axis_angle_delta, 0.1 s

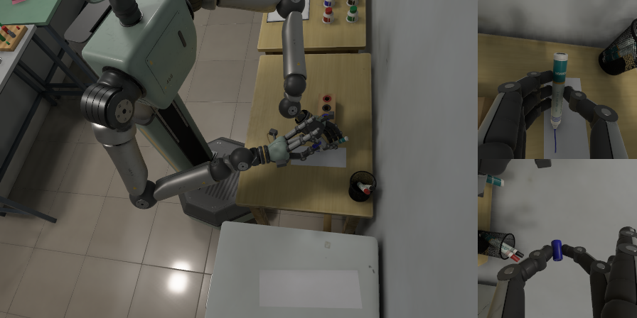R 585 -36 249, 84 54 -6, -8 22 97, 8, tips 0 -14 144, 23 89 140, 0 12 146, -23 84 143. L 622 91 63, 71 1 -70, 16 -97 16, 10, tips 0 15 144, 23 -13 146, 0 -13 146, -23 -12 146. Base. Camera 735 -518 1180, -34 34 -88, 90 40 -19

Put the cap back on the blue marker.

right position: 0.0 0.0 0.0; gripper: 0.0; thumb: 0.0 2.6 -1.5; index: 0.0 0.1 -0.1; middle: 0.0 -3.8 -2.6; ring: 0.0 0.5 -0.3
left position: 2.3 0.7 0.1; rotation: -0.99 -0.10 -0.08 0.1; gripper: 0.0; thumb: 0.0 -2.8 -1.5; index: 0.0 1.5 -0.6; middle: 0.0 1.6 -0.7; ring: 0.0 1.7 -0.8
base: 0.0 0.0 0.0
